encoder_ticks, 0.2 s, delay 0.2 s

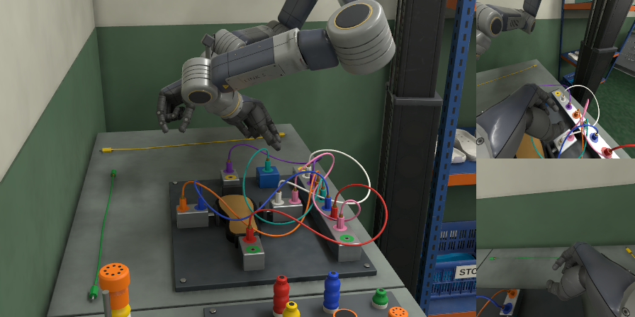R joints -10 32 -60 76 1 -49 92, 442 227 181, -4 65 -76, 100 0 -6, 12, tips 14 28 124, 15 66 126, 7 44 74, -10 40 66, -22 40 59. L joints 89 64 -113 89 106 -97 -73, 207 299 182, -60 -2 -80, 0 100 -2, 11, tips 15 -28 124, 15 -65 125, 7 -43 74, -10 -40 66, -22 -39 59. Torso joints 760. Base. Camera 159 1404 593, 11 -92 -38, -99 -11 0
1930,2409,1367,2918,2063,1494,3094,12,14,28,124,15,66,126,7,44,74,-10,40,66,-22,40,59,3065,2772,767,3062,3255,946,1220,11,15,-28,124,15,-65,125,7,-43,74,-10,-40,66,-22,-39,59,760,0,0,2048

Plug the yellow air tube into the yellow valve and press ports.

1927,2410,1367,2917,2061,1493,3096,11,14,27,125,15,66,126,7,43,74,-10,40,65,-21,40,59,3067,2772,766,3062,3254,946,1218,11,15,-28,124,15,-65,125,7,-43,73,-10,-40,66,-21,-39,59,760,0,-1,1916
